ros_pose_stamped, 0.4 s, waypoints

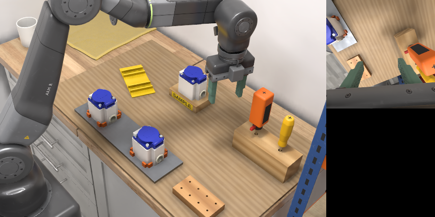R 572 -241 250, -1 0 -100, 94 -35 -1, 68. Base. Camera -133 -793 991, 49 56 -67, 75 -66 1
pose: {position: {x: 0.5717, y: -0.2413, z: 0.2496}, orientation: {x: -0.822, y: -0.569, z: 0.002, w: 0.002}}
gripper: {position: 0.0678}
base: {forward: 0.0000, left: 0.0000, turn_left: 0.000}

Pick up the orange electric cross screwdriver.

pose: {position: {x: 0.6621, y: -0.2896, z: 0.2841}, orientation: {x: -0.712, y: -0.702, z: 0.001, w: 0.000}}
base: {forward: 0.0000, left: -0.0002, turn_left: 0.000}
